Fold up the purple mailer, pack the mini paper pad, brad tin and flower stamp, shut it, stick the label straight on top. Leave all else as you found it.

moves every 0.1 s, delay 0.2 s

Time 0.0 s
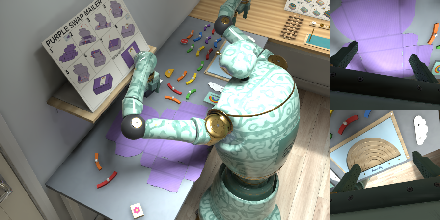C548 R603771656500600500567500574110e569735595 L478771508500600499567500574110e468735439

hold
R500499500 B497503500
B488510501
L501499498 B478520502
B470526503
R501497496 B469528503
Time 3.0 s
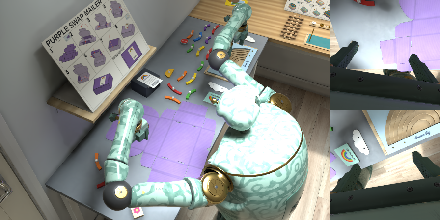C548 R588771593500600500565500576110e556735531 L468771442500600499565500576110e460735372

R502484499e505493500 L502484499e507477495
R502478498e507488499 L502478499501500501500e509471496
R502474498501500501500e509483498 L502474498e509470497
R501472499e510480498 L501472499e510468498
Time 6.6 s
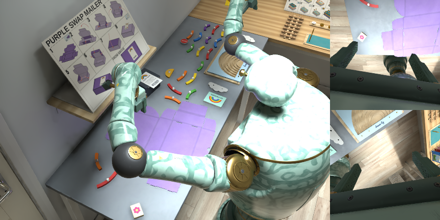C548 R600726599536592518562463569110e570712528 L468730442500600500565500576110e473684370

R500477512517496476500
R492474512519494475500
R482472511520492474500
R469472510521489473500
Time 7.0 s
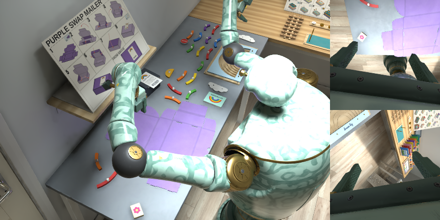C548 R602719604559572535544434561110e570724528 L468730442500600500565500576110e473684370

R455475507522485473500
R440480502522481473500
R424487495522477473500
R409499487522472474500
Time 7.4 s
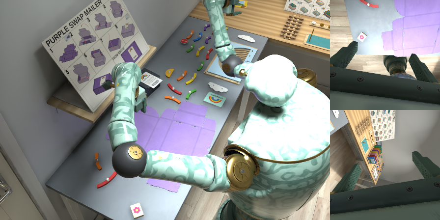C548 R586706608572525565499407537110e571738525 L468730442500600499565500576110e473684370

R396514476520467476500e514544482
R385532461517462476500e518545480
R382549444513458478500e520543478
R379568425509453477500e523542475
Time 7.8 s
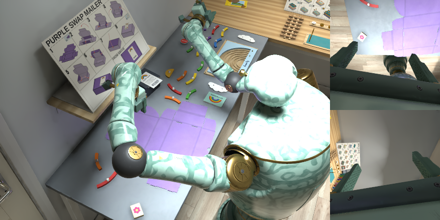C548 R546708602539480590456410499110e574756517 L468730442500600499565500576110e473684370

R384575412508451472500e524535478
R397568413511455466500
R416550426517462463500
R499500500500500500500 B500500500
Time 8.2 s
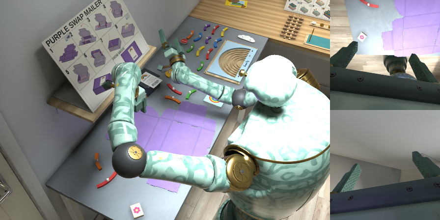C548 R497736570466467588442433453109e582772508 L468730441500600500565500576110e473684370

R499498501501501500497
hold
hold
hold
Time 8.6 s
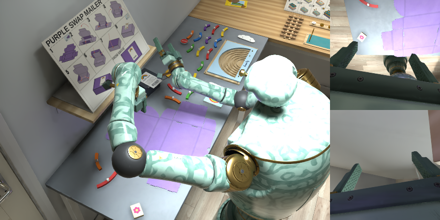C548 R495738569461467586444434449107e585774507 L468730442500600500565500576110e473685371

R501501500500502499460 L499503499500499500460
R510518498500502499460 L501520500500493500460
R521535496500502500460 L504537502500487500460
R527545495500501500460 L506545503500485500460
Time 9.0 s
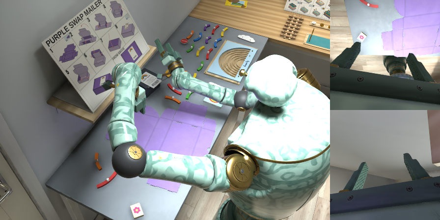C548 R495739569461467586443435449066e585774507 L468731442500600500563500577083e473685370

R528546495500500500463 L505548503501484500460
R526546494 L505547502501484500470
R524542494 L505543502501485500500
R516528496 L504528501500491501500
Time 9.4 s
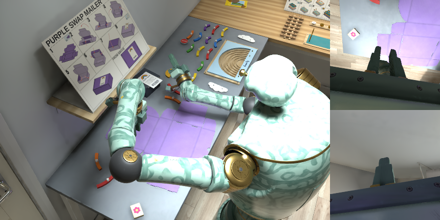C548 R506758567461468586443435450000e596781505 L470751443501600500545500589005e470692371

L501509500500497501500
R501500500 L500500500
hold
hold
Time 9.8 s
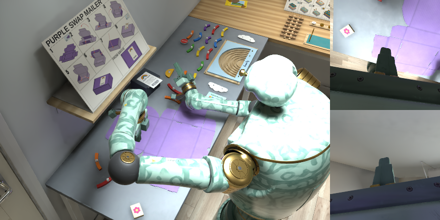C548 R511767565461467586443435450000e603785503 L471761443500600500534500594000e469696372

hold
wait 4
R497498499501499499500
R492496497503498497500 L501499499
R487494494505496495500
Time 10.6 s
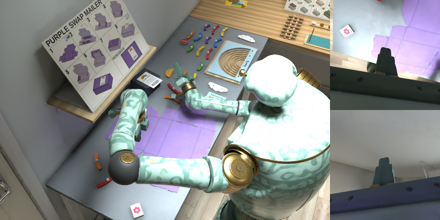C548 R511767565461467586443435450000e603785503 L471761444500600500535500594000e469696372

R482492491506493493500
R477490488508491490500e496496505 L500499500
R471488484510490488500e494496504
R467488480512488487500e493495505
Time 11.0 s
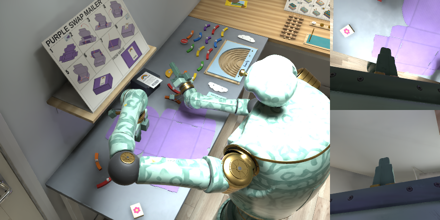C548 R505764563452465580441444441000e602784505 L471760443500600500535500594000e469696372

R464488475514486485500e493494507
R463489471517485483500e493493507
R461491466519483482500e492493508
R461494461522481481500e492492509
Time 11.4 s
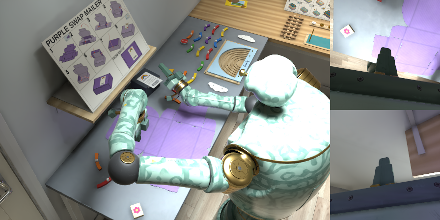C548 R492760555435463567444465425000e599781507 L471760443500600500535500594000e469696372

R463497457524480480500e492491510
R467501454526479480500e491489511
R471505451528478480500
R477510449530477480500e490487511
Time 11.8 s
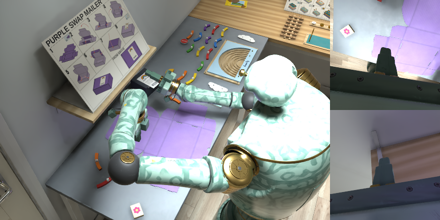C548 R476758540412469536461504408000e595778510 L471760444500600500535500594000e469696372

R483515449531476480500e490487511
R491521452532475481500e490486511
R499525456534474482500e490485511
R506527461535473483500e490484511
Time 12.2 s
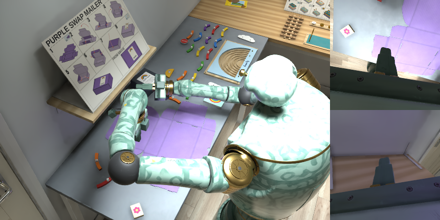C548 R465762519401490497498549413000e591773514 L471760443500600500535500594000e469696372

R513529468534473483500e490484510
R520530476534473483500e490484510
R526530484534472484500e491483510
R530529493533472485500e491483509
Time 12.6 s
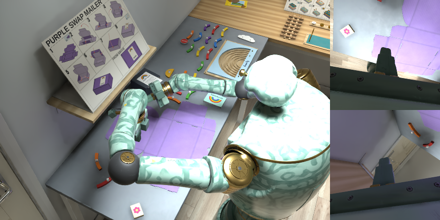C548 R467775502413530461546579459000e587767518 L471760443500600500535500594000e469696372

R532526501531472486500e491483508
R534523508530473486500e491484507
R534518515529474486500e491484507
R534514520527474486500e492484506
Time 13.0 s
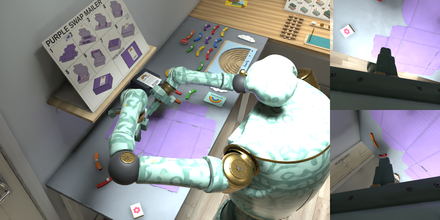C548 R478785499437563454565575512000e584761521 L471760443500600500535500594000e469696372

R532509525525475487500e492485506
R530505527523477488500e493486505
R527502528521479488500e494487504
R524498528519481489500e494487503
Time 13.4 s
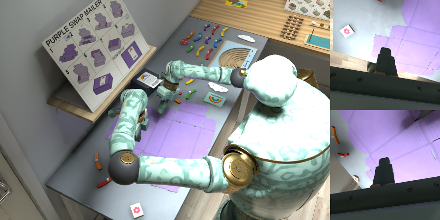C548 R491791507466588466564548560000e581755524 L471760443500600500535500594000e469696372

R521497526517483490500e495489503
R517495523514486491500e496491502
R514494520511488492500e497492502
R511494517509491494500e497493502
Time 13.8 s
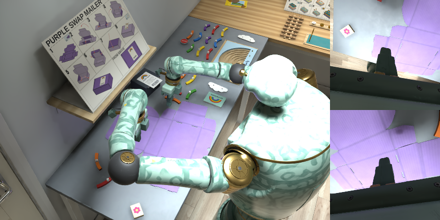C548 R503791519490599487546516587000e579750526 L471760443500600500535500594000e469696372

R508496513508493495500e499495501
R506497509505495497500e499497500
R503498504e499499500
hold
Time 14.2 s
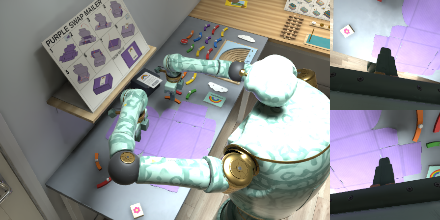C548 R507789526499600499535501594000e578747527 L471760443500600500535500594000e469696372

hold
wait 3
R501499499
hold
hold
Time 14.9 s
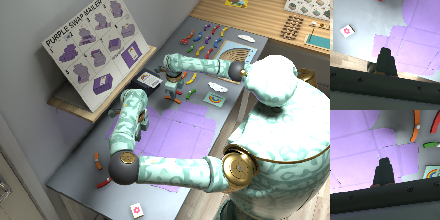C548 R507789526500600500534500594000e578747527 L471760443500600500535500594000e469696372

hold
R492515488 L502522501
R484530477 L504544503
R480541473 L505556503
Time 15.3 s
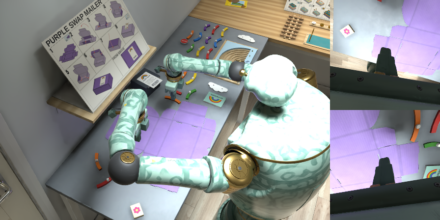C548 R507789526500600500534501594000e578747527 L471760443500600500535500594000e469696372

R484541478501500500500 L505555503
R491535486 L506554503
R497527494 L506553503
R500515499 L505554503
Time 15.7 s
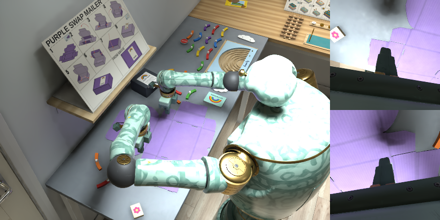C548 R500806516501600500534500594000e572753517 L473784445500600499534501594000e467706376

L503552502
L502543501
L502530500
L501515500
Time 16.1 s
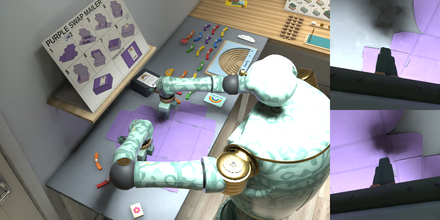C548 R499811516500600500534500594000e571756515 L474806446500600499534501594000e466719381

hold
L500500500
hold
R500502500 L500501500
R501512503 L500511501
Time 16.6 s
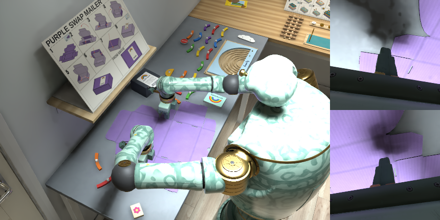C548 R499811516500600500534500594000e572756515 L475812446500600500534500594000e467724382

R502522505 L501520501
R502523504 L501521500
R501516501 L501515500
R500507500
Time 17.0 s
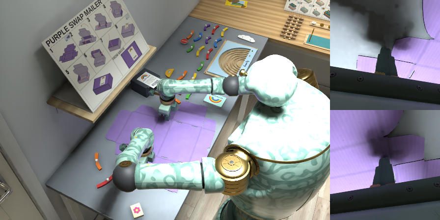C548 R500816517500600500534500594000e572757514 L474816446500600500534500594000e467726383

L500502500
hold
hold
R500504498 L501502505500503500500
L502502508501505501500
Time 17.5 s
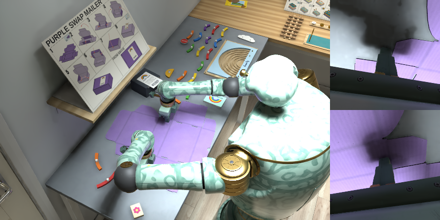C548 R500820518500600500534500594000e571758512 L475820446500600500534500594000e467729384

L502500508503504507500
R500504498 L501498506506502514500
L501496504508499517500
L501493504510497516500
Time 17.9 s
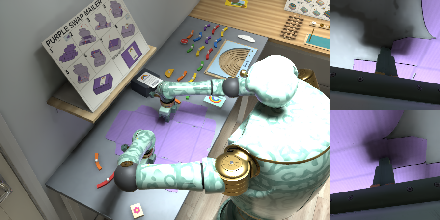C548 R500820517500600501534499594000e571758512 L475820448496600501539500592000e467729385

L503490505510492509500
L503488505511487502500e499497492
L503488506513489496500
L503488507516494492500
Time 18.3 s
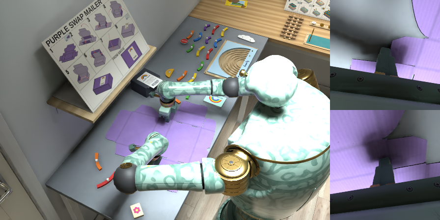C548 R500820517500600501534499594000e571758513 L475817448475596512534497594000e467729383

L504488510516498489500
L505487514515502488500
L508487524510508489500
L512489535506512490500
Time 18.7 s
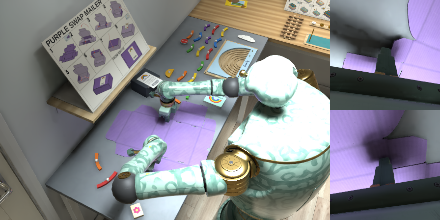C548 R500819518500600501534499594000e571758513 L476813450482594528522476595000e467728374

L514498542501511493500
L515509543498507496500
L513519536498504497500
R501502500 L509524526498503497500e506512532
